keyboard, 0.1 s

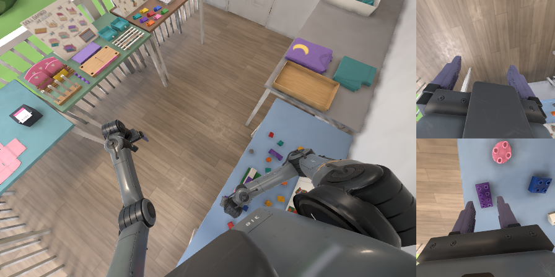R 114 908 -93, 0 100 0, 94 0 -35, 44. L -397 751 226, 0 100 0, 85 0 53, 94. Base. Camera 1731, 0 95 32, 100 0 0

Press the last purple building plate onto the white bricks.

-
